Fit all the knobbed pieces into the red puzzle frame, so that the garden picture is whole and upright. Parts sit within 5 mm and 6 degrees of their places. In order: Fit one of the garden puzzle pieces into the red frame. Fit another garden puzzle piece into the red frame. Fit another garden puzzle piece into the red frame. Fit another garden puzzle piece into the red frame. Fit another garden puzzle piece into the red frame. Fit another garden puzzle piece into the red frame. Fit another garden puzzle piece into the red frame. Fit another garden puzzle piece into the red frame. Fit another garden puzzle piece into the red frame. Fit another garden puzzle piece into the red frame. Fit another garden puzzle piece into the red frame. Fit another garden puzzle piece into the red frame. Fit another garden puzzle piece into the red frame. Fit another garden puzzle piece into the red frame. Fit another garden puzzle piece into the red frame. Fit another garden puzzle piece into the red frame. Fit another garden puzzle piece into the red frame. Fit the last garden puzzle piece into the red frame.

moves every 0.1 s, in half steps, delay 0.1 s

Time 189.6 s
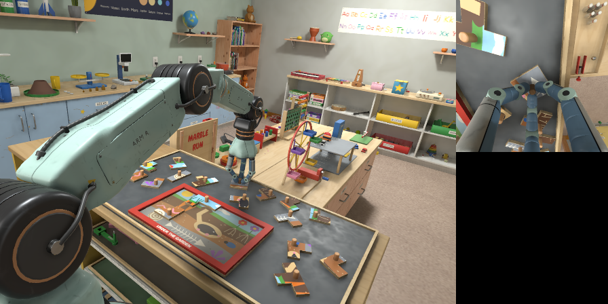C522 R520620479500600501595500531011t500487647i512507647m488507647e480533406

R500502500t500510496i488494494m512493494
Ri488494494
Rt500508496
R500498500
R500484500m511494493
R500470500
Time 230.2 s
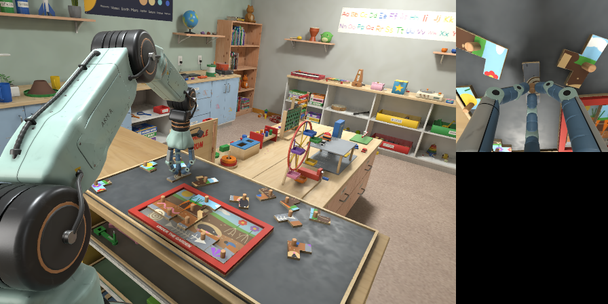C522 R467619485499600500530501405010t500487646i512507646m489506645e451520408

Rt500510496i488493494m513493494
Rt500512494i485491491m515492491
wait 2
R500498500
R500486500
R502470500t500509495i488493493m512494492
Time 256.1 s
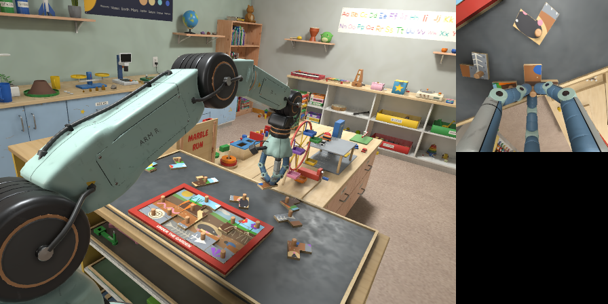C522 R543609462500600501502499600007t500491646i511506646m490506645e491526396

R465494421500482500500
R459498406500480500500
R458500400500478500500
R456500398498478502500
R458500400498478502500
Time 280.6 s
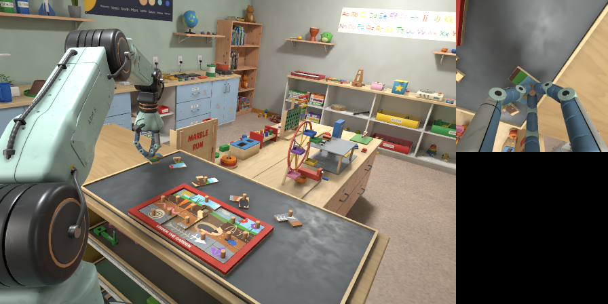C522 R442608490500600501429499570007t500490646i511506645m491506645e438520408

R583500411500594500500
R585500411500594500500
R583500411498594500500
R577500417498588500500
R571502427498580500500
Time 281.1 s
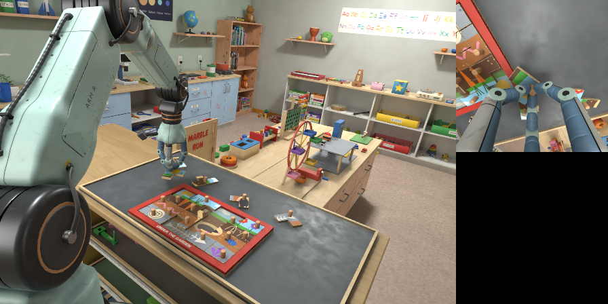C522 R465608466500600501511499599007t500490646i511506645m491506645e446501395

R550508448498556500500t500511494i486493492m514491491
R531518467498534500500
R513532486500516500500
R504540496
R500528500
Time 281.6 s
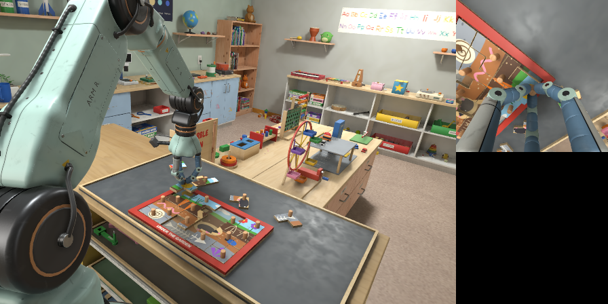C522 R475613455499600501547499588007t500490646i510506645m490506645e451497390

hold
hold
hold
hold
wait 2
R502500502
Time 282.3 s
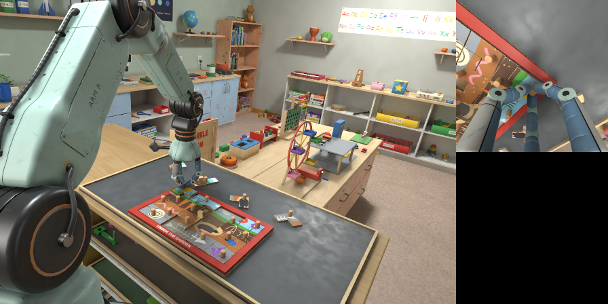C522 R475616456500600501547499588007t500490646i510506645m490506645e452498392

R506500506498498500500
R506502506
hold
R500504500
R500508500
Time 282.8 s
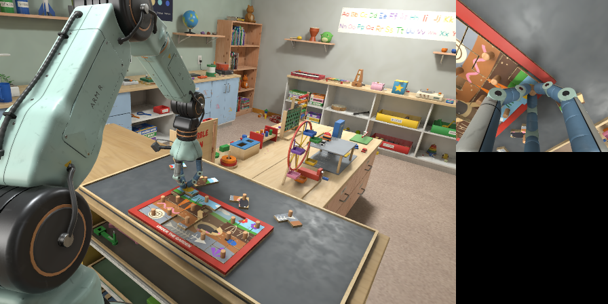C522 R476616457500600500546500589007t500490646i510506645m490506645e452499393

R500510500
R500510500
R500512500
hold
hold
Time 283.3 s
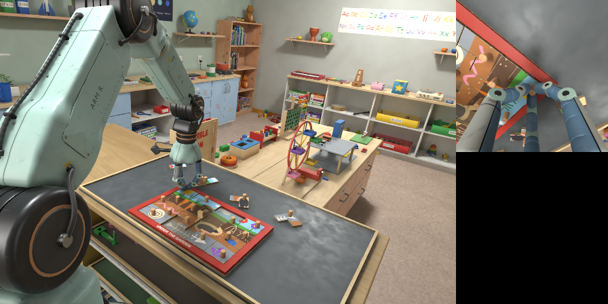C522 R476618456500600500546500589007t500489646i510506645m490505645e452500394

hold
Ri487493492
Rt500505498i494497497m507496497
R500500500t500499500i501500500m499500500
Rt500497500i502501500m498501500
Rt500496500i503502500m496502500
R500500500t500487500i510506500m490506500
R500496500i511506501m489506501
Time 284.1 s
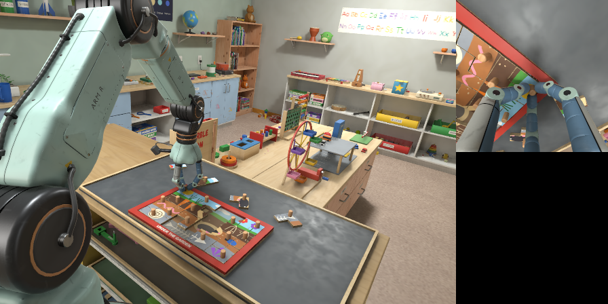C522 R476618456500600500546500589012t500486646i512507645m488507646e452500394

R500482500i508504501m492505501
R500468500i503502501
R500458500
R500460500
R500476500
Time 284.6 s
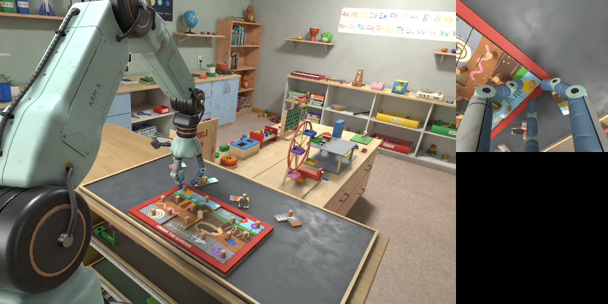C522 R476612456500600500546500589034t500475646i522513647m479512646e452497391

hold
hold
hold
B504500500
B514501500
R498500502 B529501500
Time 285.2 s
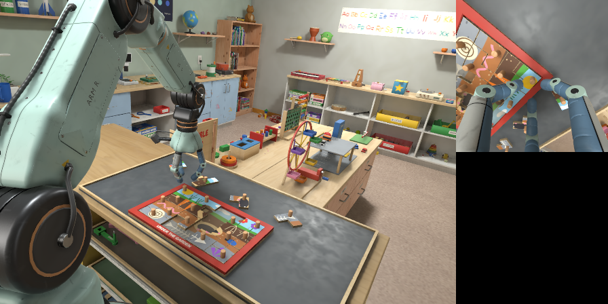C522 R475609456499600500546500589034t500475646i522513647m479512646e451496390

R494500504498500498500 B543502500
B552502500
B557503500
B556502500
B550502500
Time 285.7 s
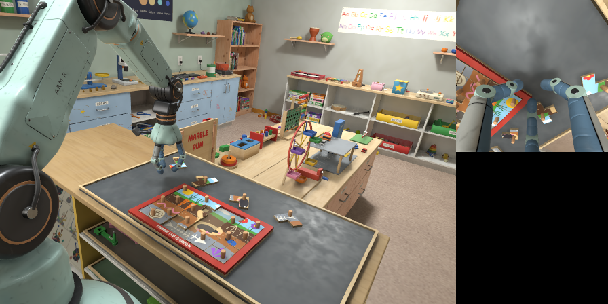C522 R456609470500600499546501589034t500475646i522513647m478512646e432496403

R502500500 B539502500
B526501499
B511500499
hold
hold
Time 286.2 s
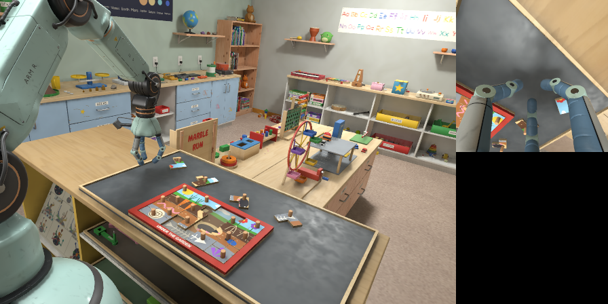C522 R440609481500600499546501589034t500475646i522513647m478512646e417496414

hold
hold
hold
hold
hold
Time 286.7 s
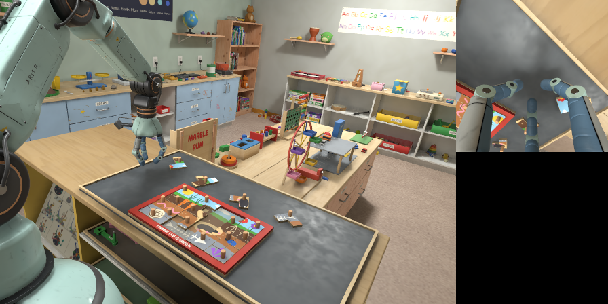C522 R441609480500600499546501589034t500475646i522513647m478512646e417496414

R506500508500512500500
R513500521500526500500
R527502537500548500500
R538502553502568500500
R544502560502576500500
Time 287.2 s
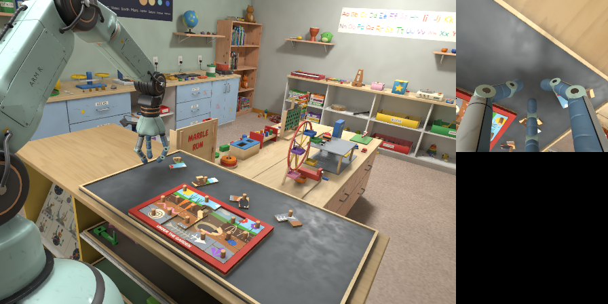C522 R444609485500600499564501577035t500475646i522513647m478512646e419500417

R546502562502580500500
R546502564502582500500
R544502564502582498500
R542502560502580498500
R538504553502570500500
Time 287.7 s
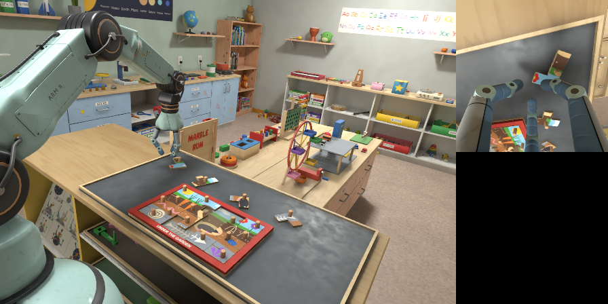C522 R457609502500600500599500511035t500475646i522513647m479513646e428515427

R527508539502550500500
R515514523502530498500
R508522510500514498500
R502526504
R500518502
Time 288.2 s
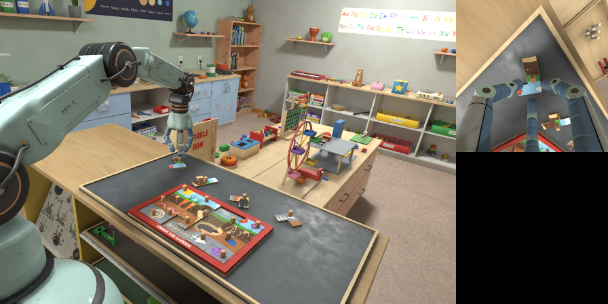C522 R463613511500600500595500470035t500475646i522513647m479513646e433529432

hold
R500500500502500500500
hold
hold
hold
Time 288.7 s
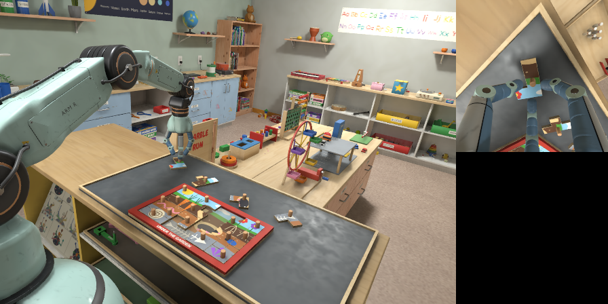C522 R463615512500600501595500470035t500475646i522513647m479513646e433530433

R498514502t500511500i490494500m510494500
R498528504
R498528504498500502500t500511501i489494500m511494500
R500518502t500501499i496498498m503498498
R500512500500500500500t500506498i491495496m508495496
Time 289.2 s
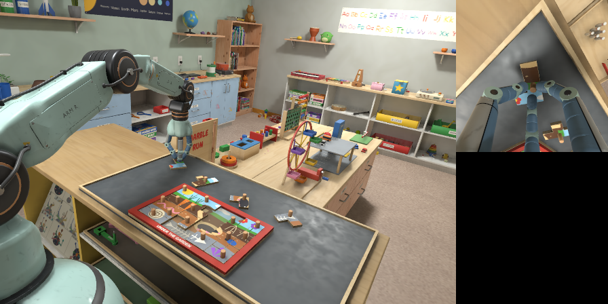C522 R463619512500600500595501470014t500485646i513508647m487508647e434533434

Rt500511495i486492492m513492492
Rt500514494i484490491m516491491
Ri485491491
hold
R500496500
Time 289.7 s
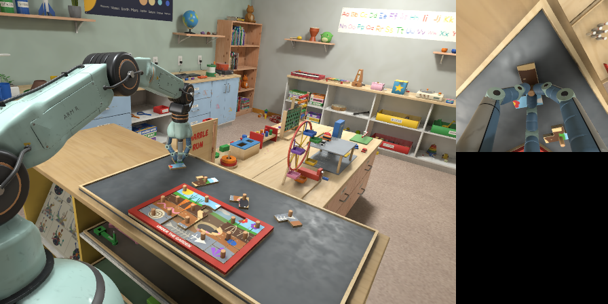C522 R463621512500600500595501470007t500488646i509505645m491505645e434534434

R500484500
R500470500
R500456500
R502450496500498500500
R507456484500490500500
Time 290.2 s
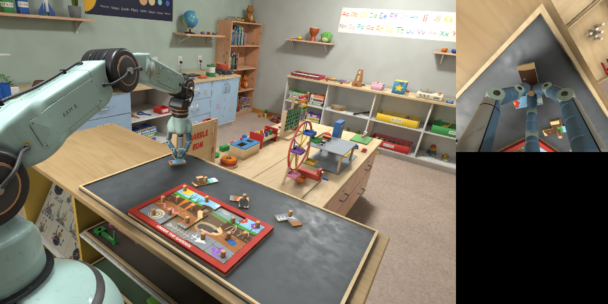C522 R463615512500600500595501470007t500488646i509505645m491505645e434531433

R515472467500478500500
R530484437500458500500
R543494412498440500500
R550498396498432500500
R552500390500428500500
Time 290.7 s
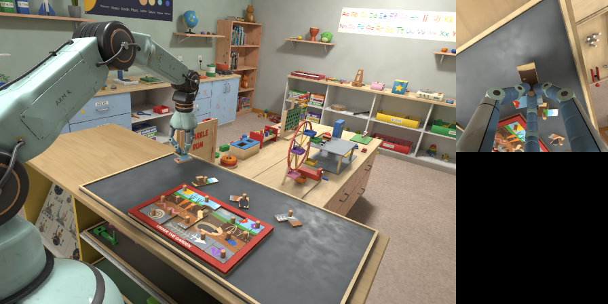C522 R469608499500600501600500501007t500488646i509505645m491505645e434515425

R554500388500426500500
R552500390498426500500
R554500390498424500500
R552500390498426500500
R554500388498426500500
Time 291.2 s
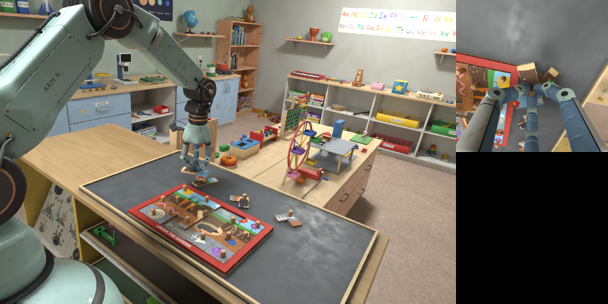C522 R484608469500600501577499564006t500488646i509505645m491505645e439499411

R554500388498424500500
R554500390498424500500
R554500390498426500500
R550500396498430500500
R543502408498438500500
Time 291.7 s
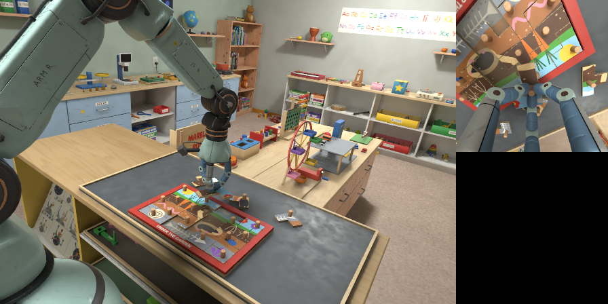C522 R499608439499600501517499599006t500488646i509505645m491505645e445491397

R532510433498454500500
R519518463500472498500
R509532484500486498500
R502540496498496500500
R502528500
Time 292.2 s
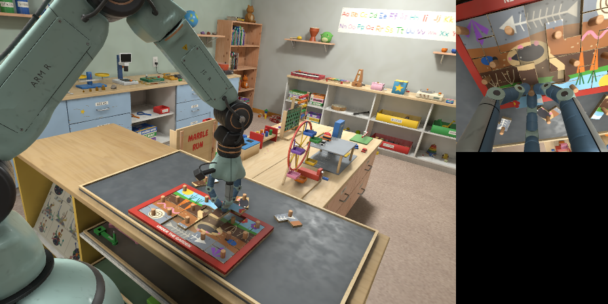C522 R506612423499600501480499598006t500488646i509505645m491505645e451491391

hold
hold
hold
hold
hold
hold
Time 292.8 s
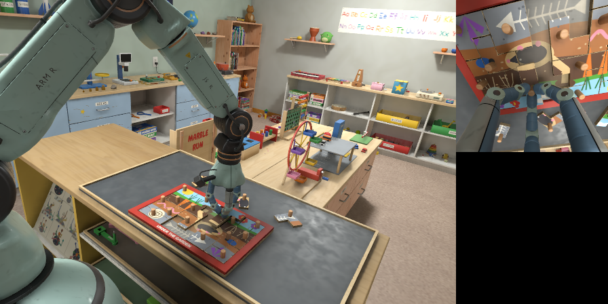C522 R507616423499600500480500598006t500488646i509505645m491505645e452493393

R500500502
R502502508
R502502510498502498500
R502502506
R500504502
R500506500
